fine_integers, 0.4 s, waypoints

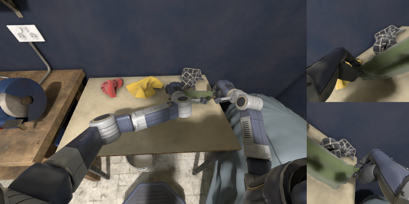R 596 -386 892, 47 0 -89, 89 1 47, 1, tips 14 35 125, 22 49 125, 8 53 127, -12 47 122, -28 49 109. L 594 -154 894, 47 0 -88, -88 0 -47, 2, tips 13 -36 125, 21 -52 126, 5 -53 127, -13 -47 122, -28 -49 109. Base. Head -3 50. Camera 111 -7 1402, 64 -3 -77, -5 -100 0
59599,-38589,89239,19449,19593,4844,87,1388,3522,12501,2223,4936,12538,841,5282,12699,-1231,4713,12200,-2783,4880,10924,59390,-15366,89441,-19525,19471,-4895,167,1323,-3584,12469,2061,-5170,12602,500,-5333,12680,-1251,-4695,12197,-2783,-4877,10896,0,0,0,-543,8716

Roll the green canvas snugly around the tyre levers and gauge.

58106,-38617,89682,19435,19590,4872,0,1940,7273,10641,1837,3011,11620,468,3995,12064,-1228,4776,12193,-2768,4933,10921,57978,-15345,89872,-19468,19462,-4787,0,1926,-7207,10772,1909,-2983,11603,501,-4027,11998,-1248,-4758,12190,-2750,-4911,10870,19,0,0,-548,8715
